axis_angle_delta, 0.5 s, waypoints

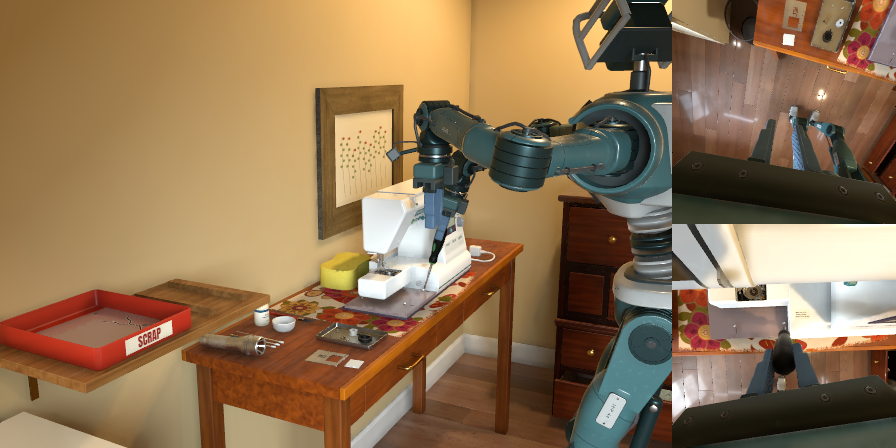R 522 -145 954, 30 -3 -95, 18 -98 9, 25. L 359 328 1095, 1 0 -100, 1 -100 0, 24. Base. Camera -138 1598 1382, 48 -85 -21, -87 -49 -2

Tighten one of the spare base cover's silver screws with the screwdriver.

right position: 0.1 0.0 -0.3; rotation: -0.30 0.03 0.95 33.9; gripper: 0.0
left position: 0.0 0.0 0.0; gripper: 2.5
